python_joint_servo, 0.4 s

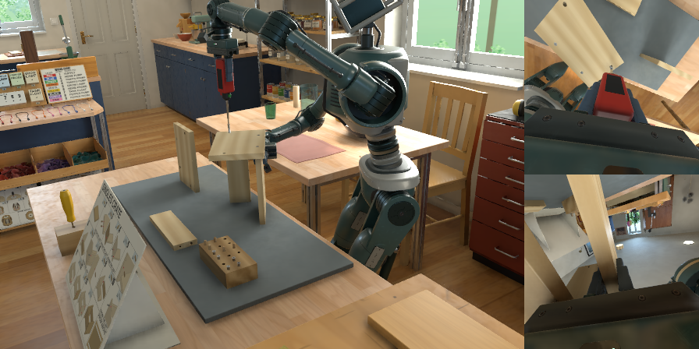R joints 26 36 -54 103 -48 40 90, 376 31 191, 0 100 0, -100 0 1, 18. L joints 126 0 -104 59 -52 98 97, 478 -26 462, 0 -1 -100, 65 -76 1, 42. Torso joints 440. Base. Camera 311 1535 737, 4 -93 -37, -100 -2 -5
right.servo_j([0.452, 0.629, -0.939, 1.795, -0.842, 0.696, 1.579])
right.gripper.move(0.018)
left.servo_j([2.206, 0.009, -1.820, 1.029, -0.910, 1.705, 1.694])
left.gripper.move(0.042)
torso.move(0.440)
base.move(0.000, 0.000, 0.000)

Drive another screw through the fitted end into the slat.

right.servo_j([0.464, 0.632, -0.946, 1.799, -0.849, 0.692, 1.595])
right.gripper.move(0.000)
left.servo_j([2.188, 0.008, -1.831, 1.049, -0.918, 1.687, 1.699])
left.gripper.move(0.032)
